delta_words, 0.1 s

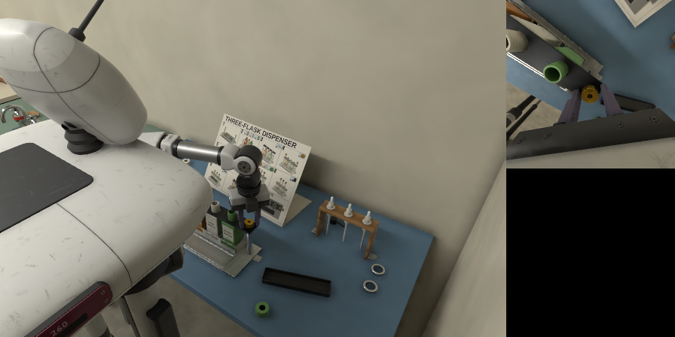R -20 710 768, 0 100 1, 97 0 25, 37. Base. Camera 852, -1 56 83, 100 1 0

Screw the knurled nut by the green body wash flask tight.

R left 1 ccw 28 close 1 B500500500
